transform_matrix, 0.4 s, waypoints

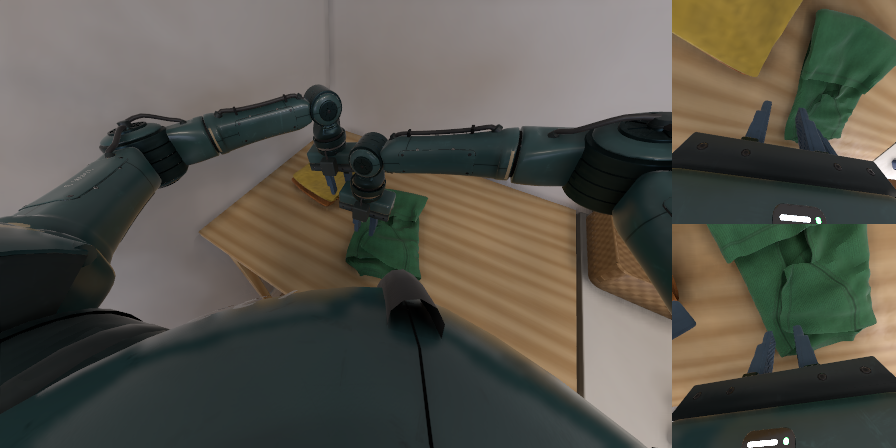R 438 30 828, -2 -6 -100, -18 -98 6, 27. L 513 107 872, -2 -21 -98, -8 -97 21, 35. Base. Head 14 53. Camera 101 19 1277, 59 15 -79, 25 -97 0
right matrix: 0.983 -0.182 -0.016 0.438 -0.183 -0.981 -0.061 0.030 -0.004 0.062 -0.998 0.828; gripper: 0.027
left matrix: 0.997 -0.076 -0.017 0.513 -0.077 -0.974 -0.212 0.107 -0.001 0.213 -0.977 0.872; gripper: 0.035
base: 0.000 0.000 0.000
head: 0.248 0.919

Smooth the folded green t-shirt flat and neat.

right matrix: 0.990 -0.138 -0.011 0.451 -0.138 -0.990 -0.026 -0.002 -0.007 0.027 -1.000 0.846; gripper: 0.030
left matrix: 0.997 -0.075 -0.019 0.516 -0.078 -0.976 -0.205 0.105 -0.003 0.206 -0.979 0.870
